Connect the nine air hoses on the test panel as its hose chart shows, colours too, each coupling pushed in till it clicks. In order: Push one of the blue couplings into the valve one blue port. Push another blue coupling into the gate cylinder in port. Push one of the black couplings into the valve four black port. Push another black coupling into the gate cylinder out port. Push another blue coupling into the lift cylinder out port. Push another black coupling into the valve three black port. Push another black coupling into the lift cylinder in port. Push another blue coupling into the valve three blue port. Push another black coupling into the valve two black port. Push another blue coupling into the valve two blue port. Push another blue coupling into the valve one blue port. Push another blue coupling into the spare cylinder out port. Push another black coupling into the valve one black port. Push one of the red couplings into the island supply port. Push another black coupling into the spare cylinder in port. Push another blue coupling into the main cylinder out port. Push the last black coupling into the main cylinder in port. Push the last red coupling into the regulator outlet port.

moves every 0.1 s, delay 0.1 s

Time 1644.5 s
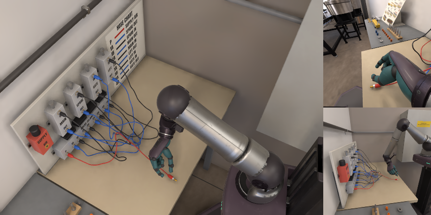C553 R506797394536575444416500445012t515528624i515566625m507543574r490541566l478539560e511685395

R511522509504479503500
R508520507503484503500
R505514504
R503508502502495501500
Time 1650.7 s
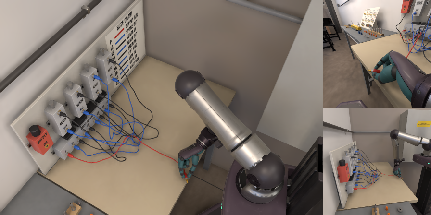C553 R527814398490576436403480491002t515536624i516559625m506545563r490543557l478541552e525702426

R503500499500501500500
hold
hold
hold
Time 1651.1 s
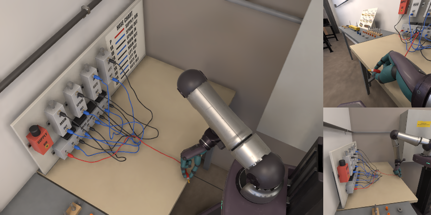C553 R529814398488576436402479493002t515536624i516559625m506545563r490543557l478541552e526703427

hold
hold
R501500499
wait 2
R501501499499500502500t501504499i500496499m500499502r500500501
R502502498499500504500t501503499i500497499m500499503r500499502l501499501
R502504499499500505500l501499502
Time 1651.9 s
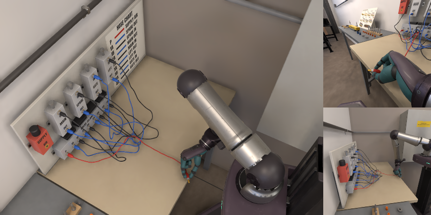C553 R529814398488576436402479493002t515536624i516560625m506545564r490543557l478541552e526703427

R502504499499500505500m500500502r500499502
R502504500499500505500m500500502
R502504499499500505500
hold
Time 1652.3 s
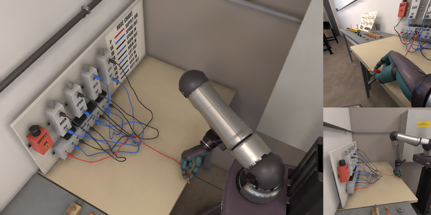C553 R529815398484574435404474493001t516536624i516560625m506544567r490541560l479540554e528706429

R501503499t499502500m500500501r500500501l500500501
Rt499501500
Rt499500500m500500501
Ri500496499m500500501l501500501
